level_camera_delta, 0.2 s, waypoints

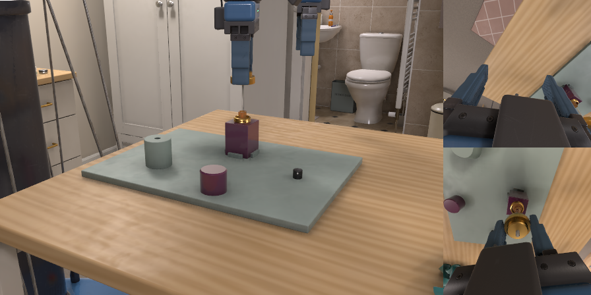R 35 132 784, 0 100 0, 16 0 99, 42. L 180 108 993, 0 100 0, -7 0 -100, 94. Camera 1089, 0 32 95, 100 1 0

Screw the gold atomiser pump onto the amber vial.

R499504501500500500490 L500500500
